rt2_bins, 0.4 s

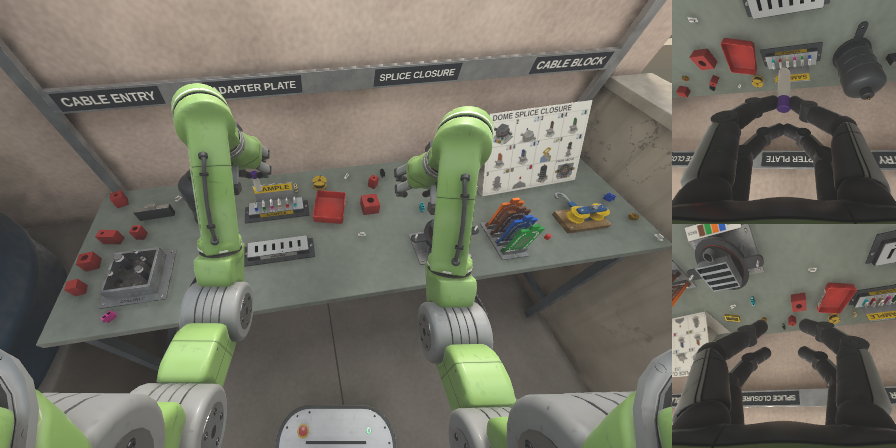R 589 -188 1133, 50 0 -87, 0 100 0, 34, tips 18 -25 146, 18 25 147, -18 25 147, -18 -24 147. L 623 195 1161, 54 0 -84, 0 100 -1, 8, tips 18 11 145, 18 -13 146, -18 -5 145, -18 5 145. Base. Head 0 52. Camera 109 0 1605, 61 0 -79, 0 -100 0

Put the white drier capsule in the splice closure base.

0 128 128 128 128 128 128 185 128 128 128 128 128 128 128 128 128 128 128 128 128 128 128 128 128 128 255 128 128 128 128 128 128 128 128 128 128 128 128 129 33 135 128 128
